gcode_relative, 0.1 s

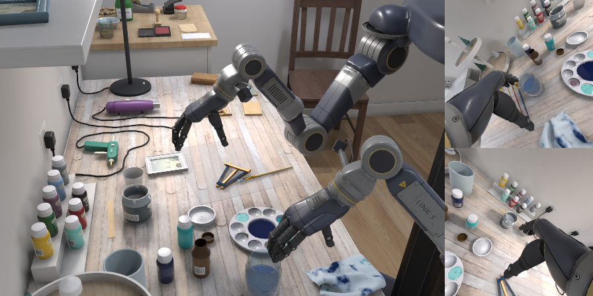R 584 -96 193, 0 0 -100, 100 0 0, 96, tips 15 -12 123, 21 106 124, 4 106 125, -13 107 122, -28 104 102. L 427 241 150, 0 0 -100, -100 0 0, 96, tips 15 12 123, 21 -106 124, 4 -106 125, -13 -107 122, -28 -104 102. Camera 693 847 768, -14 -84 -53, -99 16 2

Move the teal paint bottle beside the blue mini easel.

T1 G91 G1 X0.2 Y0.8 Z-3.2
T2 G91 G1 X0.0 Y-0.2 Z-2.6
